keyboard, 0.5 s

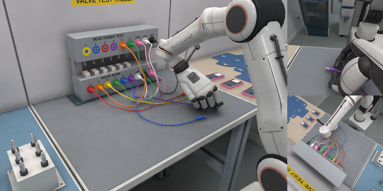R 287 458 818, 46 87 19, 39 0 -92, 0, tips 25 51 154, 27 79 156, 9 62 96, -14 57 86, -30 57 78. Base. Camera 1312, 1 45 89, 100 -1 0

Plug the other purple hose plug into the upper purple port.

> a17 r51 s18 k1 q10 l2 thumb 0 -5 2 index -1 4 3 middle 0 1 -6 ring -1 2 -5 little -1 2 -5
